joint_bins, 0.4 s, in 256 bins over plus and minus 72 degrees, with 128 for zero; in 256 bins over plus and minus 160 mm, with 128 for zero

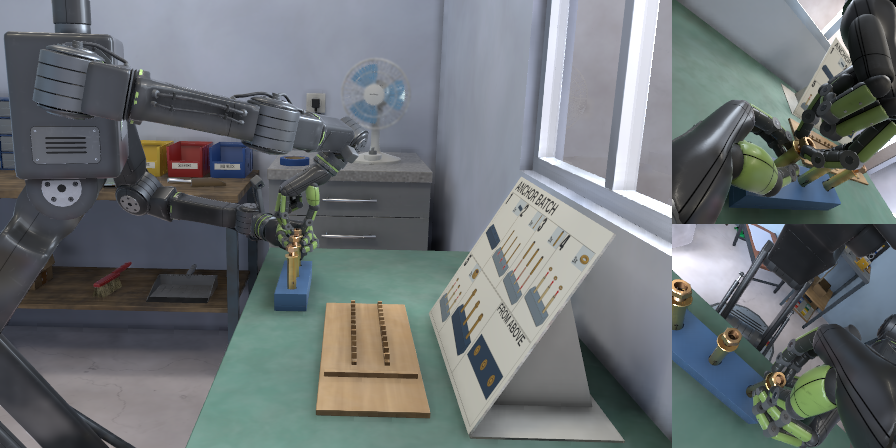R joints 77 -2 -89 48 -69 106 56, 438 18 116, -3 0 -100, -100 5 3, 11, tips 15 34 124, 25 61 126, 6 59 124, -11 43 56, -22 42 51. L joints 10 28 -33 91 115 -31 -5, 439 20 79, -14 -98 -14, -99 14 0, 11, tips 15 -32 124, 23 -58 126, 7 -59 125, -10 -43 56, -22 -41 51. Torso joints 438. Base. Camera 186 -1312 441, 24 94 -23, 97 -24 2

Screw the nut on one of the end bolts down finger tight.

125 147 131 151 134 99 175 0 128 128 128 128 128 128 128 128 128 128 128 128 128 128 128 128 128 128 128 128 128 127 0 128 128 128 128 128 128 128 128 128 128 128 128 128 128 128 129 128 128 128
